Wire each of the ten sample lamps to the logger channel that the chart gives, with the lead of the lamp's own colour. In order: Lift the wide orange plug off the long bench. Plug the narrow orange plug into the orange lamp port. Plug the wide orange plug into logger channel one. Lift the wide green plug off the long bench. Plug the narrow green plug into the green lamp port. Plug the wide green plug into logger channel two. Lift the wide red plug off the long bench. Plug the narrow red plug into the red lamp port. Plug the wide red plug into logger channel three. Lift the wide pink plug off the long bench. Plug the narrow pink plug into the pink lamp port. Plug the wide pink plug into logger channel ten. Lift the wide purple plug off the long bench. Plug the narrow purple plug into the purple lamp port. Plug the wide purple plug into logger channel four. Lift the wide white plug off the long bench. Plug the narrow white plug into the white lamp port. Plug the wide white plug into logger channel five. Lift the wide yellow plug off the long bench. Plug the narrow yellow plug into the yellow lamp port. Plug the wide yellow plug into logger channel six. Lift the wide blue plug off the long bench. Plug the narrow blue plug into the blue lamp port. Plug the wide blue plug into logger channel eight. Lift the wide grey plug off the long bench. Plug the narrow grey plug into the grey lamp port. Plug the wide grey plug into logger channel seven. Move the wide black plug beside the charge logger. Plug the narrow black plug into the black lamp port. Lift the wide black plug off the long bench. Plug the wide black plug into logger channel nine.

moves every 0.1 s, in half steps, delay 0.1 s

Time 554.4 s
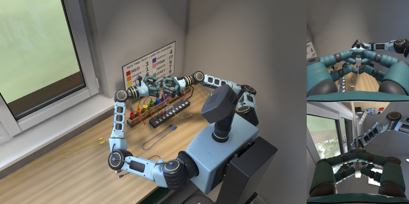C544 R509729505410499457543501410000t519494609i519506609m481513608r481487608e631754518 L507716504590496543543500410023t519519609i519480609m481481609r481520609e460754412

hold
hold
hold
hold
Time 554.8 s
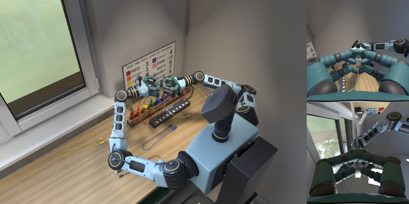C544 R509729505410499457543501410000t519494609i519506609m481513608r481487608e631754518 L507716504590496543543500410023t519519609i519480609m481481609r481520609e460754412

hold
hold
hold
hold
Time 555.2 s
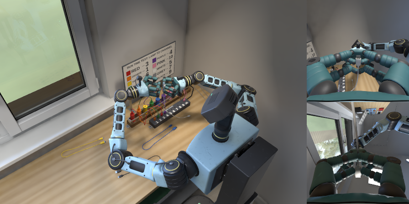C544 R509729505410499457543501410000t519494609i519506609m481513608r481487608e631754518 L507716504590496543543500410023t519519609i519480609m481481609r481520609e460754412

L506498499
L514498502501500502500
L525498506499498503500
L533498509
L534498511499498503500
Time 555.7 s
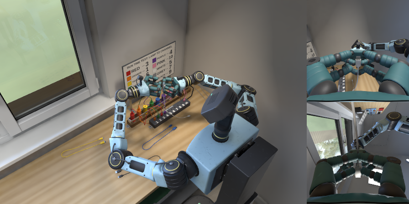C544 R509729505410499457543501410000t519494609i519506609m481513608r481487608e631754518 L509716504590497543543500410023t519519609i519480609m481481609r481520609e460754413

L532498511
L524498509
L518498505
hold
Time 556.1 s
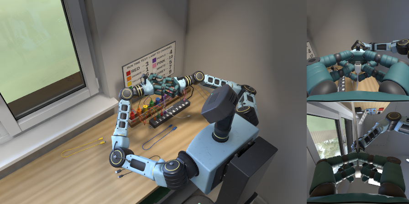C544 R509729505410499457543501410000t519494609i519506609m481513608r481487608e631754518 L514716507590498543543500410023t519519609i519480609m481481609r481520609e461753415

R501498497
hold
Lt500495500i500505500m500505500r500495500
hold
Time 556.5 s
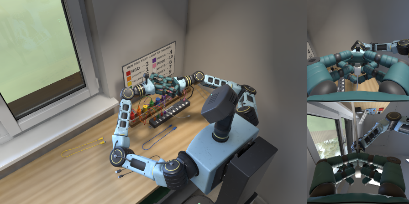C544 R509729505410499457543501410000t519494609i519506609m481513608r481487608e631754518 L515716507590498544544500410023t519519609i519480609m481481609r481520609e461753415

Lt500495500i500505500m500505500r500495500
Lt500495500i500505500m500505500r500495500
Lt500495500i500505500m500505500r500495500
Lt500495500i500505500m500499500r500497500
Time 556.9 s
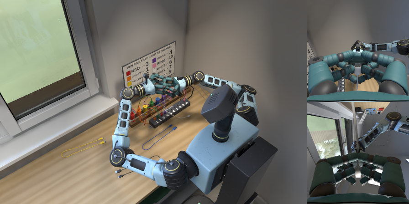C544 R509729505410499457543501410000t519494609i519506609m481513608r481487608e631754518 L515716507590498544544500410010t519513609i519486609m481486609r481514609e461753415

Lt500495500i500505500m500499500r500501500
Lt500495500i500505500m500499499r500501499
Lt500495500i500505500
Lt500500499i500501500m500501499r500499499
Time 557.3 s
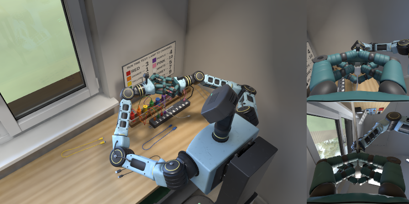C544 R509729505410499457543501410000t519494609i519506609m481513608r481487608e631754518 L515716507590498544544500410000t519507609i519492609m481485610r481514610e461753415

Lt500500499i500502498m500504498r500496498
hold
Lt500498499m500504498r500495498
Lt500497497i500505496m500507496r500493496
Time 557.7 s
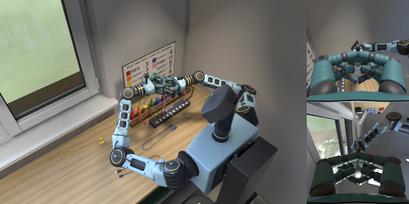C544 R509729505410499457543501410000t519494609i519506609m481513608r481487608e631754518 L515716507590498544544500410000t519507609i519493608m481486609r481513609e461753415

Lt500499499i500501499m500502499r500498499
Lr500498499
hold
hold
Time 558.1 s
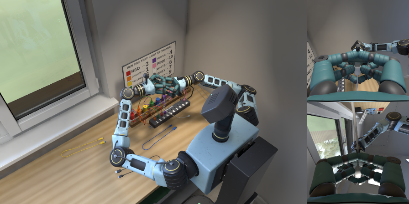C544 R509729505410499457543501410000t519494609i519506609m481513608r481487608e631754518 L515716507590498544544500410000t519506608i519493608m481486609r481513609e461753415

Rt500499499i500500498m500499499r500501499
Rt500493500i500507500m500503500r500497500
Rt500488501i500512501m500505501r500495501
Rt500489501i500511501m500505501r500495501
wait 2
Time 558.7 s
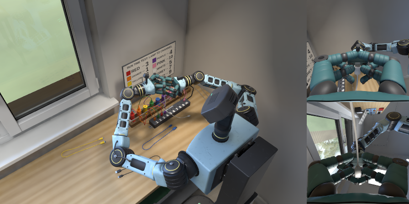C544 R509729505410499457543501410017t519483609i519516609m481517609r481482609e631754518 L515716507590498544544500410000t519506608i519493608m481486609r481513609e461753415

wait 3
R510500502
R524500509
R550500521e537508485
R570498531e548518475
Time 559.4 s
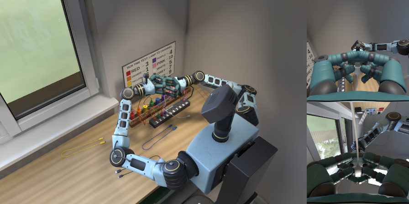C544 R510729505410499457543501410021t519481609i519518609m481519609r481481609e632754518 L515716507590498544544500410000t519506608i519493608m481486609r481513609e461753415

R585498539e555524467
R588500540e554522465
R576502535e543520469
R556502524e529518477
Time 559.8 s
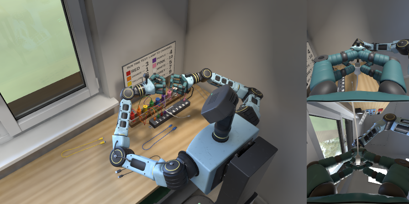C544 R522729511410499457543501410021t519481609i519518609m481519609r481481609e640757513 L515716507590498544544500410000t519506608i519493608m481486609r481513609e461753415

R534500515
hold
hold
hold
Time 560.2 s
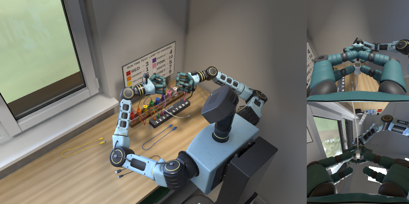C544 R529729514410499457543501410021t519481609i519518609m481519609r481481609e645758510 L515716507590498544544500410000t519506608i519493608m481486609r481513609e461753415

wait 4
R502500495
hold
hold
hold
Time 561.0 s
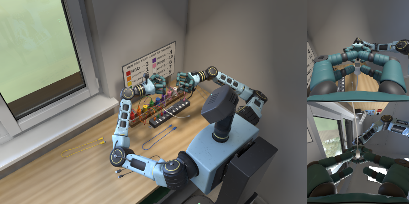C544 R530730514410499457543501410021t519481609i519518609m481519609r481481609e645759510 L515716507590498544544500410000t519506608i519493608m481486609r481513609e461753415

hold
Rt500498503i500502503m500502503r500498503
Rt500489513i500512513m500511513r500489513
Rt500473520i500529521m500529521r500471521
Rt499462519i500540519m500540519r500460519
Rt500464510i500536511m500537511r500463511
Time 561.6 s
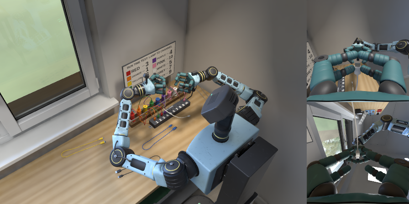C544 R530730514410499457543501410041t518471621i519528620m481528620r481472620e645759510 L515716507590498544544500410000t519506608i519493608m481486609r481513609e461753415

Rt500477502i500522503m500522503r500478503
Ri500512500m500512500r500488500
hold
hold
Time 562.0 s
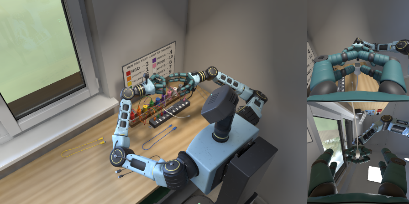C544 R530730514410499457543501410111t518435631i519563632m481563631r481437631e645759510 L515716507590498544544500410000t519506608i519493608m481486609r481513609e461753415

R504504498499500498500t500512500i500489500m500488500r500512500
R510512498493500494500m500488500r500512500e504508494
R519536498481500483500t500511499e510516484
R527562496466500470500t500511500i500491499m500490499r500509499e520518477
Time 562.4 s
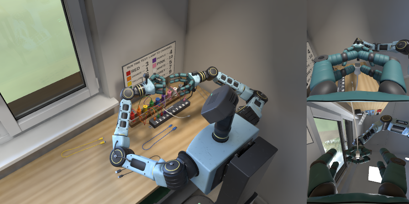C544 R531731514410500457543498410095t518445631i519556632m481556632r481444632e645759510 L515716507590498544544500410000t519506608i519493608m481486609r481513609e461753415

R533594495447500454500t500512500i500490499m500490499r500510499e529520468 L503494496
R539620493433502443500t500513500i500490499m500489499r500511499e542504467 L506490495
R544638490424506432500t500512500i500489500m500488500r500511500e549484468 L510480493
R546646489418510426500t500512500i500488500m500487500r500512500e546478471 L515472490498498501500
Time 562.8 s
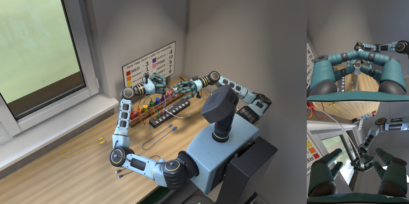C544 R536745514410508456538463415071t518459631i519546631m481545631r481454631e650761505 L516715507590498544544500410000t519506608i519493608m481486609r481513609e461753415

R545642488414514421500t500512500i500488500m500487500r500513500 L523458487
R541630485413518419500t500512500i500488500m500488500r500512500 L527448483
R537606480412526418500t500512500i500488500m500488500r500512500e528442498 L534438479500498500500e492464502
R532584474411532414500t500510500i500488500m500488500r500512500e521440503 L538430478500496500500
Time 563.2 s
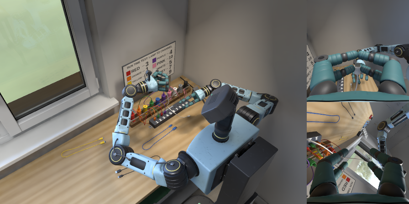C544 R542768513414524456507418443044t518473631i519533631m481531631r481468631e657757501 L519709505590499544544500410000t519506608i519493608m481486609r481513609e461750416

R526564470410538412500t500505500i500488500m500489500r500512500e515450504 L539430475
R520552468410544412500t500504500i500495500m500495500r500505500e507460506 L538430473500496500500
R517546470412550413500t500502500i500495500m500496500r500505500e504472505 L535436472
R516546473413558415500t500503499i500497499m500497499r500503499e502478504 L533440471502496499500
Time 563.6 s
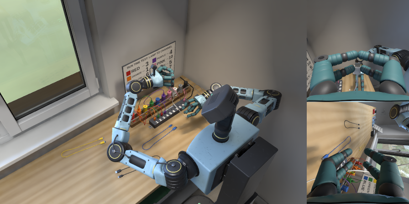C544 R546779509420541457459409491025t518481631i519522631m481521631r481479631e660749501 L525698502589500546546499411000t519506608i519493608m481486609r481513609e459743416

R513548476416564416500t500506498i500491497m500491497r500509497e496472511 L526444466
R511550477419570417500t501500500i500498500m500499500r500502500 L518448463501496502500
R508554481421574418500t500498501 L504456458
R505556482425578421500t500497501 L493466457
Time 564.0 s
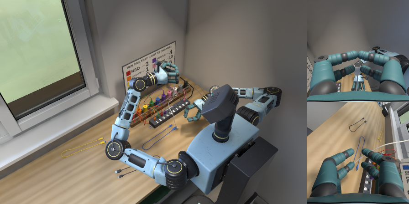C544 R548787505428556460431444546017t519484630i519517630m481516630r481484630e660745502 L529690497588500548548500412000t519506608i519493608m481486609r481513609e458738415

R497564479436572431500 L478478453500498500500
R484568476448564443500 L464490453
R468570471466544461500 L447504450
R457566470481528478500 L433516448
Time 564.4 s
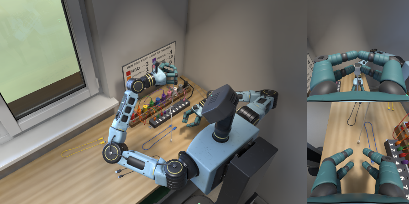C544 R548798503436568464444491582021t519482631i519519631m481518631r481482631e657750504 L526687491587500549549500413000t519506608i519493608m481486609r481513609e456736411

R458554471 L422524446
R467538478 L414530445e483534437
R482522484501502497500 L414530445e486528438
L416528445
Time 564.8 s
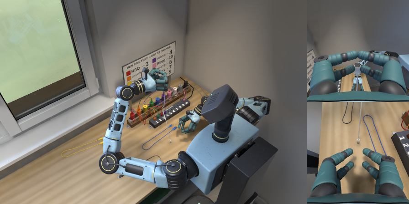C544 R541807499438570465451500587021t519482631i519519631m481519631r481482631e651763503 L513690483587500550550500413000t519506608i519493608m481486609r481513609e453741402

L421526449
L425524454e499532465
L432522459e502532471
L441520464
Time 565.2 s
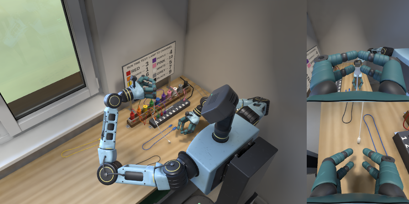C544 R541807498438571465451500587021t519482631i519519631m481519631r481482631e650764503 L500694476587500550550500413000t519506608i519493608m481486609r481513609e451745392

L450518468
L459518473e503520488
L467516478e504520494
L477514484e505522502
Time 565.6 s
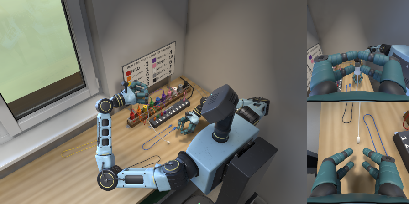C544 R541807498438571465451500587021t519482631i519519631m481519631r481482631e650764503 L492697471587500549549500413000t519506608i519493608m481486609r481513609e451749388

L486514489
L493512494
L498508496
L501506497
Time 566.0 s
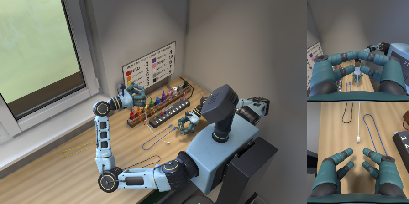C544 R541807498438571465451500587021t519482631i519519631m481519631r481482631e650764503 L489700470587500549549500413000t519506608i519493608m481486609r481513609e452752388

hold
hold
hold
hold
L501498497
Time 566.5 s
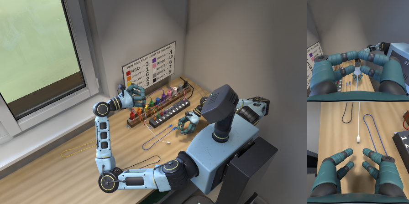C544 R541807498438571465451500587021t519482631i519519631m481519631r481482631e650764503 L489700470587500549549500413000t519506608i519493608m481486609r481513609e452752387

hold
R503500501
hold
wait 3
R493500494501500497500
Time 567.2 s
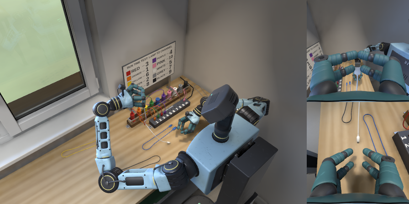C544 R541808498438571465451500587021t519482631i519519631m481519631r481482631e650764503 L489700470587500549549500413000t519506608i519493608m481486609r481513609e452752387

R481500487504500494500
R457502474509502487500
R438502463513504481500
R423504454518506476500
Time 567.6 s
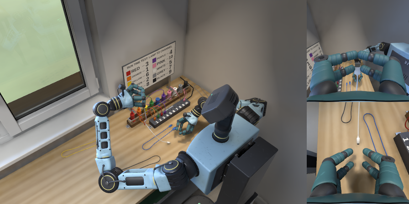C544 R537808496441574467451500587021t519482631i519519631m481519631r481482631e647767504 L489700470587500549549500413000t519506608i519493608m481486609r481513609e452752387

R414504450520506473500
R413506448520506473500
R417508451521506475500
R429516458517504479500
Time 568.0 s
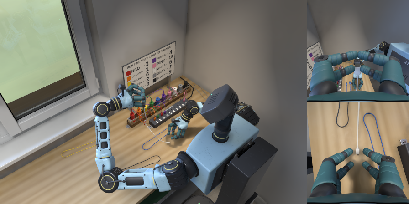C544 R524810489452585476454499589021t519482631i519519631m481519631r481482631e628777506 L489700470587500549549500413000t519506608i519493608m481486609r481513609e452752388

R445524468513504485500
R463530478
R477530484
R487526491
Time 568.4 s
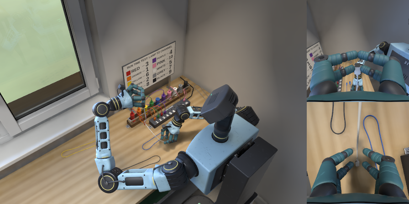C544 R515814485460590483455497589021t519482631i519519631m481519631r481482631e612782506 L489700469587500549549500413000t519506608i519493608m481486609r481513609e452752387

R493518494
hold
hold
hold
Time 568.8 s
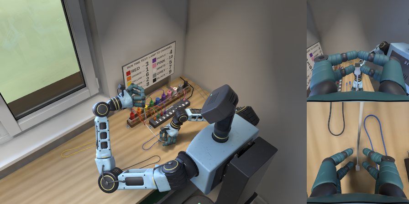C544 R514817484459590483455497589021t519482631i519519631m481519631r481482631e610783505 L489700469587500549549500413000t519506608i519493608m481486609r481513609e452752387

hold
R502500499494496501500
R502498499489494501500t500505500i500495500m500496500r500505500
hold
R502498499494496501500t500505500i500495500m500496500
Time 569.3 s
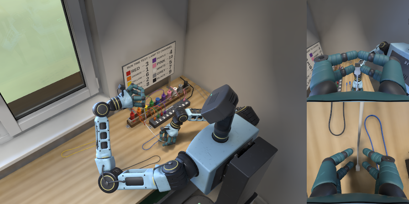C544 R514817484460589480454499589020t519482631i519518631m481518631r481482631e610783504 L489700469587500549549500413000t519506608i519493608m481486609r481513609e452752387

Rt500505500i500495500m500496500r500505500
Rt500505500i500495500m500496500r500505500
Rt500505500i500495500m500496500
Rt500505500i500495500m500496500r500505500
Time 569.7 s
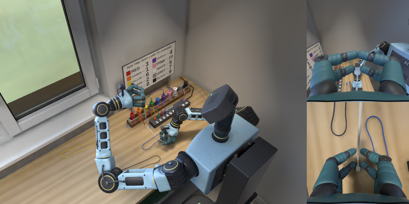C544 R514817484460589477452501588007t519489631i519512631m481513631r481488631e610783505 L489700469587500549549500413000t519506608i519493608m481486609r481513609e452752387

Rt500505500i500495500m500496500r500505500
Rt500504500i500495500m500496500r500505500
Rt500502499i500497499m500497499r500503499
Rt500506497i500491496m500491496r500509496
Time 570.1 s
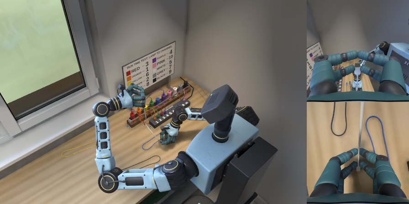C544 R514817484460589477452501588000t519494631i519508632m481511631r481492632e610783505 L489700469587500549549500413000t519506608i519493608m481486609r481513609e452752387

Rt500510495i500485492m500485493r500515492
Rt500512495i500483491m500482492r500518491
Rt500511495
hold
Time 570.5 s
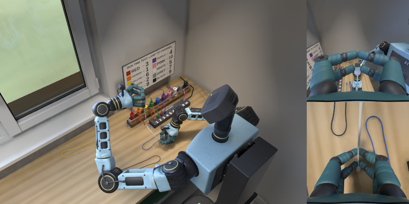C544 R514817484460589477452501588000t519495631i519506631m481509631r481493631e610783505 L489700469587500549549500413000t519506608i519493608m481486609r481513609e452752387

hold
R500486500
R497470504 L503500501
R494442507 L503500512500496500500
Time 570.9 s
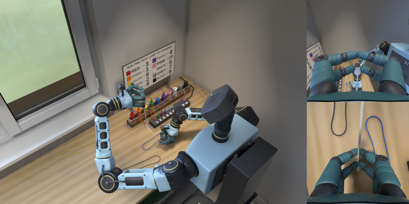C544 R514816484460589477452501588000t519496631i519506631m481509631r481493631e610783505 L489700469587500549549500413000t519506608i519493608m481486609r481513609e452752387

R490418511 L504502527500490500500
R490398516501500502500 L506506555500480500500
R491390524502502504500 L507510581500470500500
R503398543502512510500 L507512603500462500500
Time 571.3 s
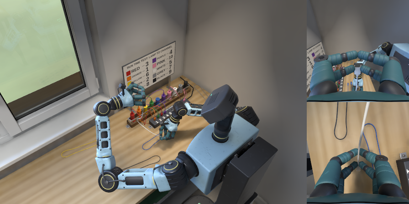C544 R512806485459589478453501588000t519496631i519506631m481509631r481493631e607780507 L489701473585500552552500415000t519506608i519493608m481486609r481513609e452752389

R515414570504524518500 L508512616501458502500
R535434603507540528500 L508512620501454502500
R549450627508552536500 L509514622501454502500
R559462644509562542500 L509514622503452501500
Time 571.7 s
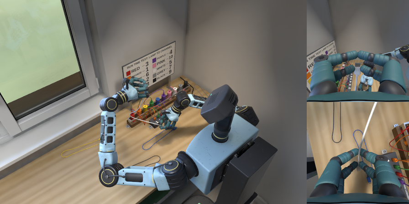C544 R513791495451585484462496592000t519496631i519506631m481509631r481493631e610776511 L490703491573500568568500427000t519506608i519493608m481486609r481513609e453751394

R562466650511566546500e643480483 L509514622502452499500
R563470652511566548500 L506514621502452499500e504460547
R563470652513566547500 L506514621500452500500
R565470651513566547500 L505512617501454502500
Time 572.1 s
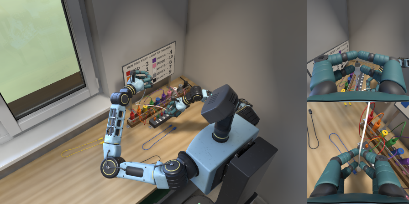C544 R522785518431572508497486599000t519496631i519506631m481509631r481493631e631773509 L491705511554500584584499446000t519506608i519493608m481486609r481513609e454748401

R565470651513568547500 L504510611501456502500
R565470651513568547500 L504508589503464501500
R562470650513568547500 L504506564503474501500
R562472650513568547500 L501502535503484501500
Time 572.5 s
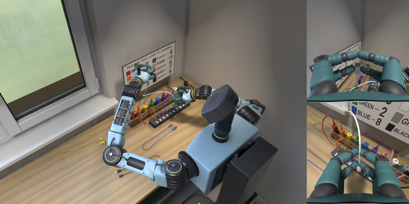C544 R532780543424552538536485592000t519496631i519506631m481509631r481493631e645772502 L491707529534501594594500466000t519506608i519493608m481486609r481513609e456740410

R561474648513568547500 L501500515
R550484642512564543500
R533496630511556537500
R502514612508540525500
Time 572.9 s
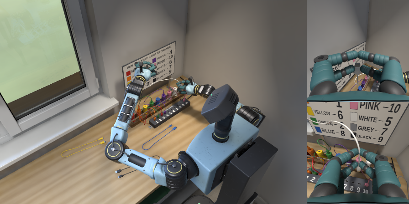C544 R541775567432530567568493573000t519496631i519506631m481509631r481493631e642782495 L492708534528500596596500472000t519506608i519493608m481486609r481513609e458739414

R475530592
R460542570
R459546553e437506517
R469540532501502502500e457504512
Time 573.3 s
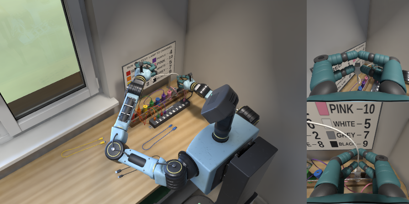C544 R540778584441521578580499560000t519496631i519506631m481509631r481493631e629789494 L492708534527500596596500473000t519506608i519493608m481486609r481513609e458739414

R481530516
R491518504
hold
hold
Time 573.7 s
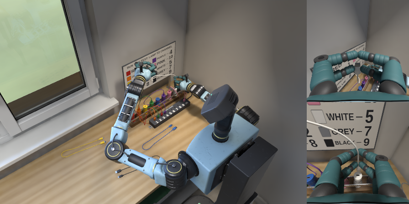C544 R536783589442520579580499560000t519496631i519506631m481509631r481493631e624789495 L492708534527500596596500473000t519506608i519493608m481486609r481513609e458739414

hold
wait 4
R498498496
hold
hold
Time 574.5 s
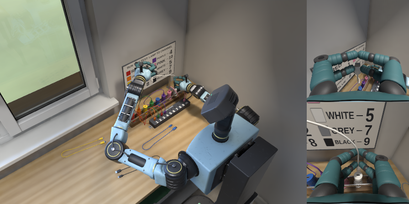C544 R536784589442520579580499560000t519496631i519506631m481509631r481493631e624790495 L492708534527500596596500473000t519506608i519493608m481486609r481513609e458739414

hold
hold
R503502496498502501500
R504508494496502502500
R506514493495502503500
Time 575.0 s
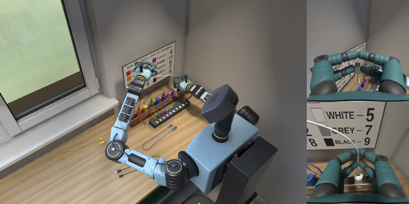C544 R536784589442521579580500559000t519496631i519506631m481509631r481493631e623790495 L492708534527500596596500473000t519506608i519493608m481486609r481513609e458739414

R504520494494502505500
R503518496
R499514498
R500510500
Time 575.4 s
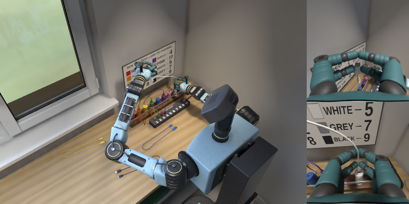C544 R537787588442522579581503559000t519496631i519506631m481509631r481493631e623791493 L492708534527500596596500473000t519506608i519493608m481486609r481513609e458739414

R498508501
R498506501
R498504501
R498504501
